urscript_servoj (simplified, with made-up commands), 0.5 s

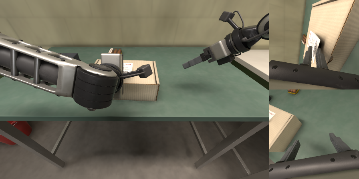R joints 102 68 -89 108 -82 57 4, 514 -233 112, 53 44 -73, 60 -80 -4, 88. L joints 107 27 -101 134 -144 94 16, 449 50 109, 90 -6 -42, -42 3 -91, 13. Torso joints 229. Base. Head 0 41. Camera 124 0 310, 75 0 -66, 0 -100 0
right: servoj([1.7793, 1.1941, -1.5502, 1.8816, -1.4346, 0.9944, 0.0709])
right: rq_move(51)
left: servoj([1.8629, 0.4713, -1.7642, 2.3407, -2.5216, 1.6456, 0.2805])
left: rq_move(225)
set_torso([0.229])
set_base([0.000, 0.000, 0.0000])
set_head([-0.0015, 0.7195])

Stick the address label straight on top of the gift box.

right: servoj([1.7783, 1.1959, -1.5508, 1.8841, -1.4360, 0.9924, 0.0714])
left: servoj([1.8895, 0.4607, -1.7344, 2.3998, -2.4664, 1.7047, 0.3174])
set_torso([0.230])
set_base([0.000, 0.000, -0.0002])
